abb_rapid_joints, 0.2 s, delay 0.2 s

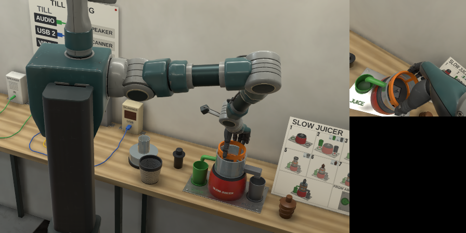R joints 30 107 -81 118 12 -26 101, 317 -483 956, -2 2 -100, 90 -43 -2, 94, tips 14 -10 124, 21 99 125, 4 100 125, -12 97 121, -28 93 108. Torso joints 836. Base. Camera -1188 -296 1989, 85 1 -52, 5 -100 6
MoveAbsJ [30.1,106.6,-81.5,118.2,12.4,-26.4,101.2], vmax, fine, tool0;
g_MoveTo 94.2;
Set_thumb [14.5,-9.8,123.6];
Set_index [21.1,98.5,124.5];
Set_middle [4.4,100.3,125.2];
Set_ring [-12.5,97.1,121.4];
Set_little [-27.9,93.2,107.8];
Set_torso [835.7];
Set_base [0.0,0.0,0.0];

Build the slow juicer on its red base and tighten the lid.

MoveAbsJ [30.8,105.1,-83.0,117.1,10.3,-26.6,102.7], vmax, fine, tool0;
g_MoveTo 79.7;
Set_thumb [14.0,7.0,126.6];
Set_index [20.2,88.9,126.5];
Set_middle [4.1,94.5,125.7];
Set_ring [-12.8,95.6,121.4];
Set_little [-27.8,93.2,108.0];
